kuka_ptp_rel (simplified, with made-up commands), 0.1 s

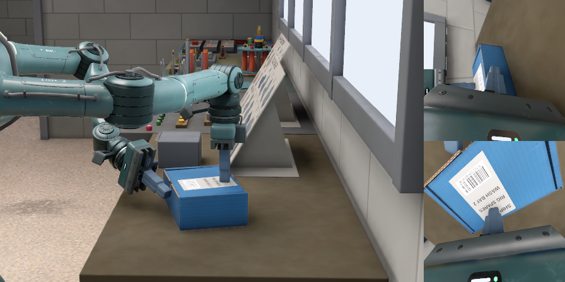R joints 85 8 -86 56 -95 90 67, 576 -43 883, 0 1 -100, 33 94 1, 0. L joints 85 33 -121 116 158 30 -165, 447 -36 855, 52 -76 -39, -21 33 -92, 0. Torso joints 339. Base. Camera 253 -1442 1305, 20 95 -23, 98 -21 0

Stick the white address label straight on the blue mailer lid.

R: PTP_REL {A1 -0.16, A2 1.00, A3 0.05, A4 2.45, A5 0.16, A6 0.20, A7 1.47}
R: GRIP(3.8)
L: GRIP(1.6)
